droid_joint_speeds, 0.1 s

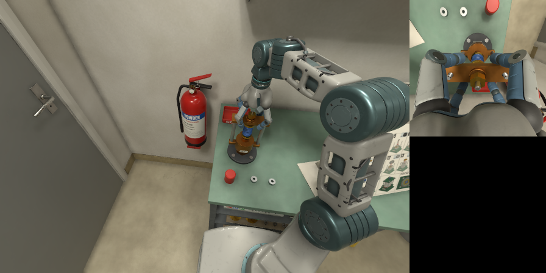R joints 43 -70 18 87 0 75 -18, 541 63 1044, 0 0 -100, 72 69 0, 76, tips 0 -48 157, 47 0 157, 0 47 157, -48 0 157. Torso joints 593. Base. Camera 16 173 1560, 62 8 -78, 13 -99 0

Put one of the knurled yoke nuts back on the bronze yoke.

[0.00, 0.00, -0.05, 0.00, 0.00, 0.05, 0.01, 0.51, 0.000, 0.000, 0.000, 0.000, 0.000, 0.000, 0.000, 0.000, 0.000, 0.000, 0.000, 0.000, 0.000, 0.000, 0.000, 0.00]
